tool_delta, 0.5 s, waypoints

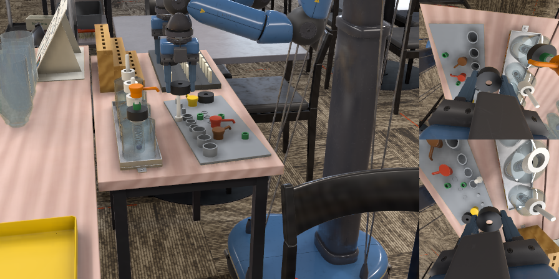R -116 520 1650, 1 100 0, -99 1 -10, 51. L -73 523 1421, 0 100 0, -99 0 -11, 51. Base. Camera 697, 0 43 90, 100 -1 0

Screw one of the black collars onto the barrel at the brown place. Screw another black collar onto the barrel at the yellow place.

R488616463499499432492 L464615460499499432491 B500500500
